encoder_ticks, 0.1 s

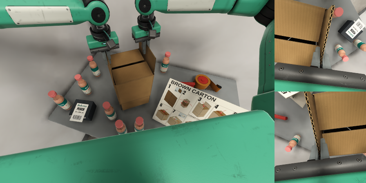R joints 105 33 -102 102 100 -85 -124, 575 -131 369, 1 -3 -100, -19 98 -4, 3. L joints 106 24 -103 104 103 -83 -93, 534 52 370, -1 4 -100, -18 98 4, 3. Torso joints 732. Base. Head -10 58. Camera 124 -12 748, 51 -9 -85, -17 -99 0
3242,2429,883,3210,3184,1080,637,3,3259,2324,880,3231,3220,1101,994,3,732,0,0,2048,1935,2712

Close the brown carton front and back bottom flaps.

3225,2433,890,3212,3183,1105,631,1,3243,2331,884,3236,3206,1129,990,0,733,0,0,2048,1936,2711
